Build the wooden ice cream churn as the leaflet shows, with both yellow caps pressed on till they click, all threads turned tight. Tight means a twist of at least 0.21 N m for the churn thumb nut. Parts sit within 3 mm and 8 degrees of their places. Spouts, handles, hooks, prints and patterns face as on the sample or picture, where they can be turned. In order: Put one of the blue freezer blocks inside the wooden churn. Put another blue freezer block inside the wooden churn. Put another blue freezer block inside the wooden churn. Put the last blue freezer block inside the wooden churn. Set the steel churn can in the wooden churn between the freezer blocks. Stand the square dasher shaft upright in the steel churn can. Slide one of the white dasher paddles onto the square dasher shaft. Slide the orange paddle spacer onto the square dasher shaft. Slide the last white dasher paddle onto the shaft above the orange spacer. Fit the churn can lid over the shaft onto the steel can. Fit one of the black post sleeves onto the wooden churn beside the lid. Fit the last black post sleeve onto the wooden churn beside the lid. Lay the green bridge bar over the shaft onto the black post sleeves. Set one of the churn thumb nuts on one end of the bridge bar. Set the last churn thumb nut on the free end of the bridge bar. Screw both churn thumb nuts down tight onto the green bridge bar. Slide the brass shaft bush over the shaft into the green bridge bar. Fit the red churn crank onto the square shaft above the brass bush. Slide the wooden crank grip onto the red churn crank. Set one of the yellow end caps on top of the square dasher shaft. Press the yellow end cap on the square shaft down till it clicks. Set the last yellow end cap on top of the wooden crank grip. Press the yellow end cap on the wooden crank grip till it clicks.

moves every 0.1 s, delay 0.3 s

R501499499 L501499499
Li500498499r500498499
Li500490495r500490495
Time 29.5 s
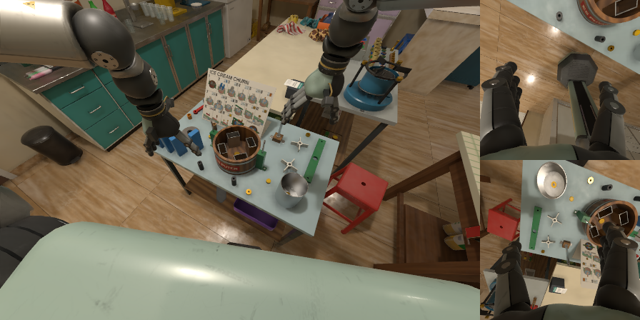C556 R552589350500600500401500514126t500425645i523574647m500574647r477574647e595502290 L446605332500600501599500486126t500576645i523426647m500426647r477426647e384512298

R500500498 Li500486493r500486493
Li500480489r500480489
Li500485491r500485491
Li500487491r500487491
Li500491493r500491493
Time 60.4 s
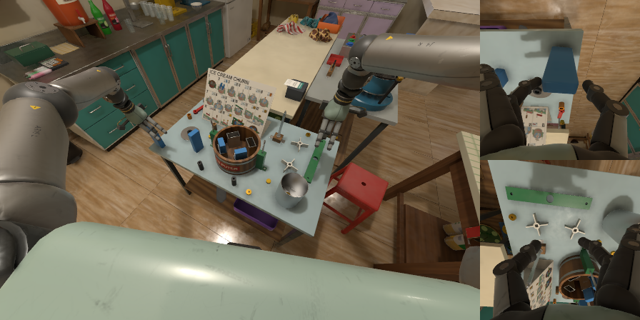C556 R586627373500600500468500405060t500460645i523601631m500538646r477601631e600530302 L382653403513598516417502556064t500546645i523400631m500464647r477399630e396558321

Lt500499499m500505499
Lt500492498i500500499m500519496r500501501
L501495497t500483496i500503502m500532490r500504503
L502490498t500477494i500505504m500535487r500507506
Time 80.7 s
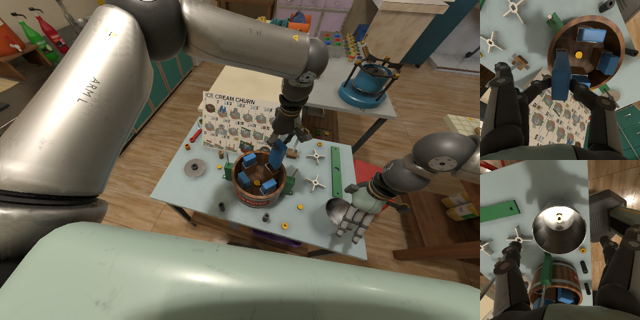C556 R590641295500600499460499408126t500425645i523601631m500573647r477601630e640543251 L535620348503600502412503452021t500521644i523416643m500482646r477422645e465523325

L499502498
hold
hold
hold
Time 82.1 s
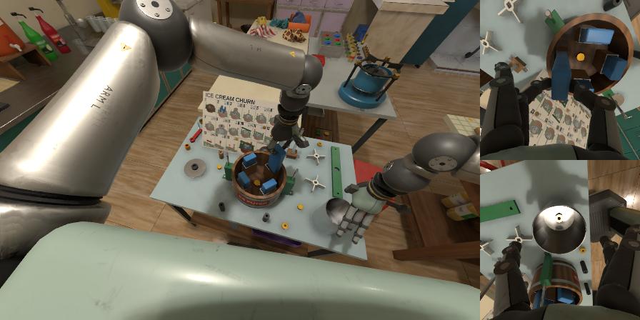C556 R590641295500600499460499408126t500425645i523601631m500573647r477601630e641543251 L535626348503600502412504452021t500521644i523416643m500482646r477422645e466528327

L497503503
L497504502
L498503500
L498504499
L499505499
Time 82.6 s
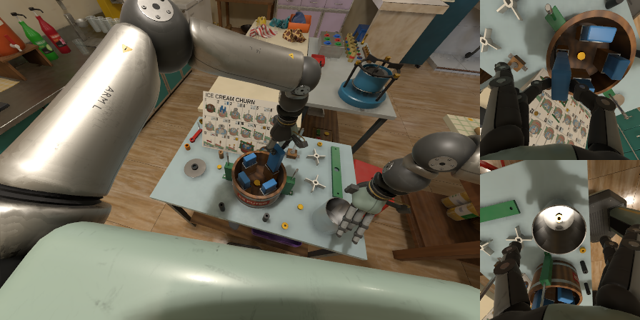C556 R590641295500600499460499408126t500425645i523601631m500573647r477601630e641543251 L535627350503600503413504451021t500521644i523416643m500482646r477422645e466529327

L499507499
L499511499501500500500
L498516499
L498521498
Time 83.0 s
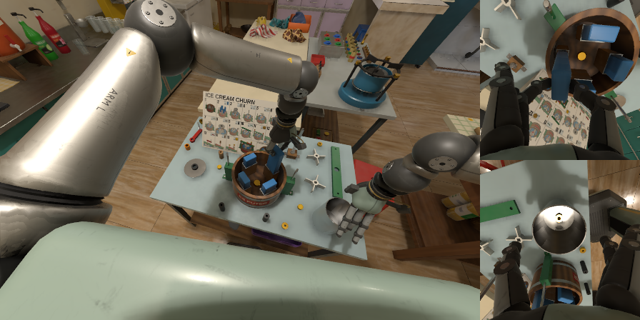C556 R590641295500600499460499408126t500425645i523601631m500573647r477601630e641543251 L535630350503600503413504451021t500521644i523416643m500482646r477422645e466530327

L499525498
L499526498500500500500
L499523499
L498519499
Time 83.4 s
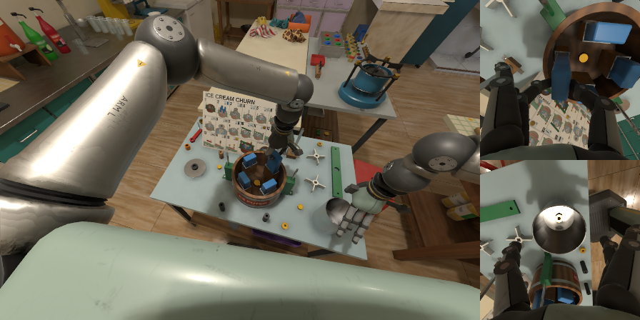C556 R590641295500600499460499408126t500425645i523601631m500573647r477601630e641543251 L535638350503600503413504451021t500521644i523416643m500482646r477422645e467535328

L498513499
L499507499
L499502499
L499500499
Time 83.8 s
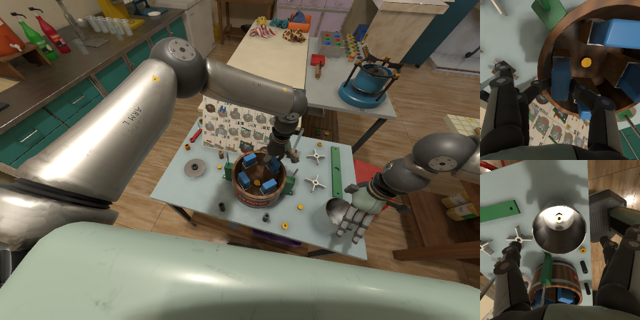C556 R590641295500600499460499408126t500425645i523601631m500573647r477601630e641543251 L534648350502600503413504451021t500521644i523416643m500482646r477422645e469542329

hold
hold
R499506499500501500500t500502500i500502498m500498500r500501499
R499512499t500505500m500495500
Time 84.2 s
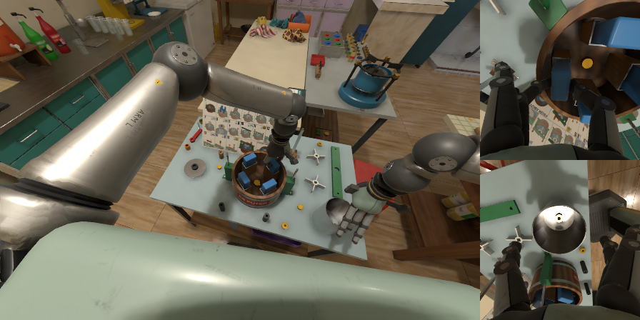C556 R590641295500600499460499408126t500425645i523601631m500573647r477601630e641543251 L535650350503600503413504451021t500521644i523416643m500482646r477422645e469544329

R499516498
R499518498t500506502i500501499m500491503r500501499e500513504
R499515499500500500500t500500499i500502498m500500499r500502498e500511504
R500510499t500503501i500502498m500494501r500502498
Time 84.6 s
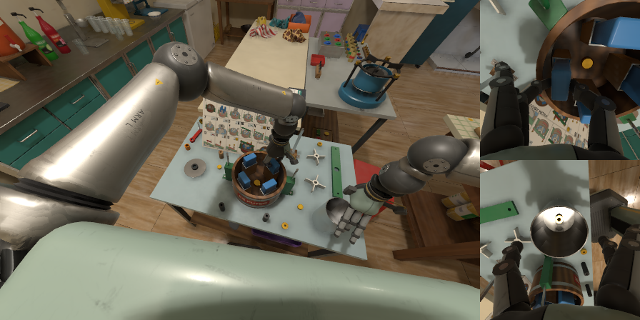C556 R590645295500600499459499409123t500428645i523601631m500570647r477601631e641544252 L535650350503600503413504451021t500521644i523416643m500482646r477422645e469544329

R499505499t500510502i500499500m500484502r500499500
Rt500499499i500504496m500503499r500504497
Ri500503498m500507498r500504496
Ri500502498m500510497r500504496
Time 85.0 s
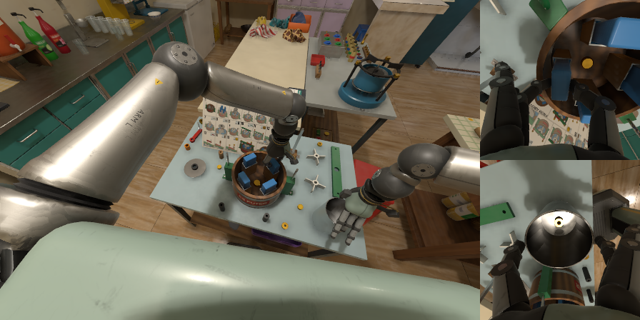C556 R590651295499600499459498409115t500432646i523600632m500564648r477600632e640548253 L535650350503600503413504451021t500521644i523416643m500482646r477422645e469544329

Ri500504496m500504499r500504496
Ri500503497r500502498
hold
R498498500
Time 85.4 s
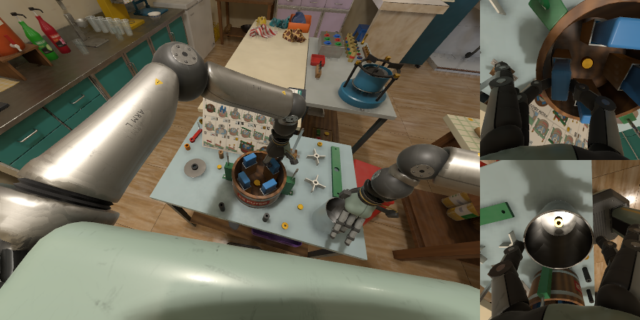C556 R590651295499600499459499409119t500431645i523600632m500568646r477599633e640548254 L535650350503600503413504451021t500521644i523416643m500482646r477422645e469544329

Rr500502498
hold
hold
R499500499t500505500m500496500r500506495 L499499499t500488496i500498499m500518493
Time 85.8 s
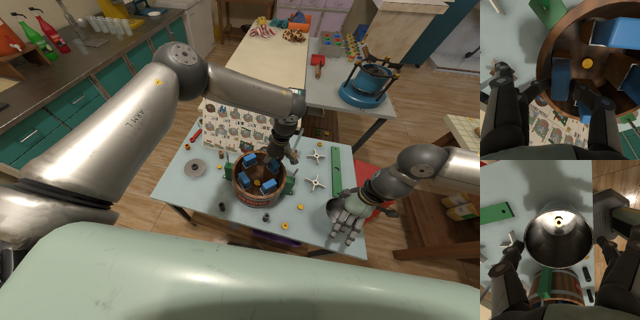C556 R590651295499600499459499409120t500430645i523603629m500568647r477598633e640548254 L535650350503600503413504451021t500521644i523416643m500482646r477422645e469544329

Rt500508500m500493500 L499500499t500499500i500499500m500501500
Rt500511500m500490500 Lt500501500m500499500
Rt500503500m500495500
Rt500497500m500499500 L499499498t500501500i500501500
Rt500506503i500498502m500485502r500499501 Lt500501500i500499500m500499500r500498499
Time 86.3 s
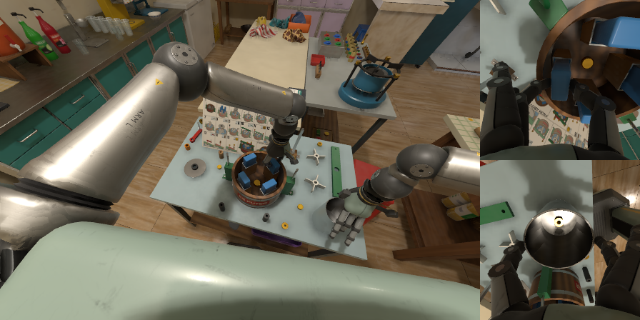C556 R590651295499600499459499409110t500435645i523603629m500563647r477601631e640548254 L535650350503600503413504451024t500522645i523415643m500480646r477422645e469544329

Rt500518503i500495505m500470501r500496504 L499497499t500505500i500497498m500494500r500494497
Rt500526503i500494505m500459498r500492506 L498496500t500510500i500489493m500489500r500486492
R499496500i500494505r500493506 L498491500t500512500i500489492m500488500r500485491
R499491500t500527501i500494505m500458496r500494505 L498484500t500512500i500490493m500488500r500487491e499489499
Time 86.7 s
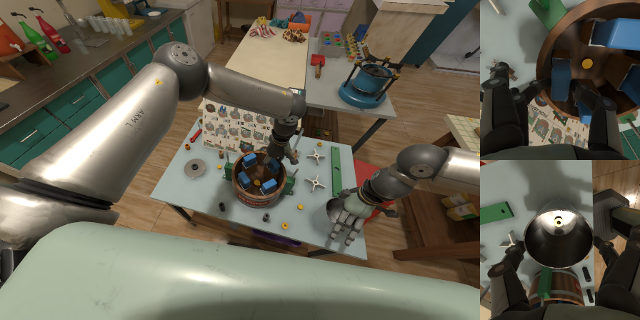C556 R590651295499600499459499409105t500436645i523602630m500559647r477602630e640548254 L535650350503600503413504451027t500524645i523415643m500479646r477421645e469544329

R499482499t500528501i500494505m500459496r500493505 L495475501t500512500m500489500r500489491e495482499
R498473499i500493505 L487469504t500512500i500495496m500489500r500492493e489479500
R498463499500499500500 L472475510t500511500i500496496m500490500
R498456499t500526501r500495503 L459486516t500507500i500496496m500493500r500498499
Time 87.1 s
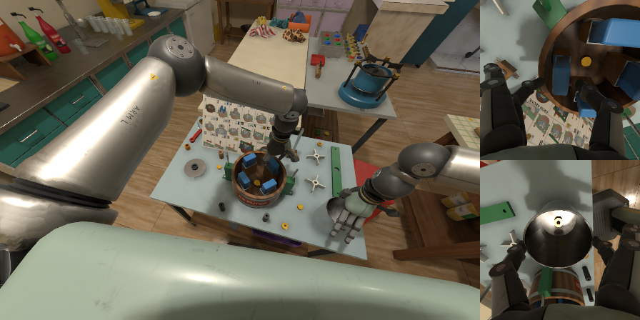C556 R590649295499600499459499409103t500437646i523595636m500557647r477594636e640548253 L534645350503600503413504451052t500536645i523405636m500466647r477405635e468542329

R497455500500499500500i500497502r500495503 L455498518r500499500
R498456500t500525501i500497502m500460497r500495503e499483493 L458506517r500499499
R498454500499499500500m500461497r500496502e496473496 L458511517
R497452501499498500500e493464497 L456513518500501501500
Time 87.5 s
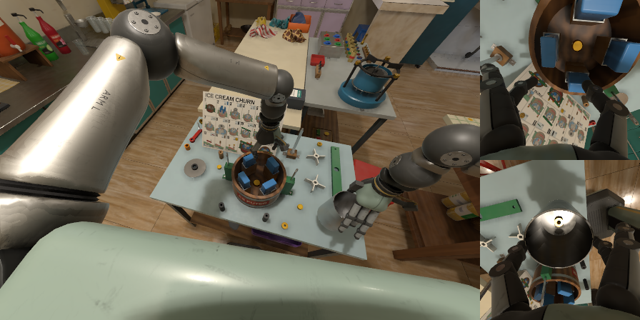C556 R590633295499600499460499408102t500438646i523589640m500557647r477587641e641544250 L521637355503600503413504451074t500547645i523404634m500455647r477398630e457534331

R492451504500498500500t500524501m500463497r500498501e490461500 L454515518500505500500e473504502
R485452508500498500500t500523501r500498501e487463507 L452516519500509500500e473503501
R477458512500498500500t500525501m500460496r500498501e483464517 L452516519500513500500e471510500
R469465518500498500500t500526501m500459496r500498501e477460523 L452516520500515499500e469516501
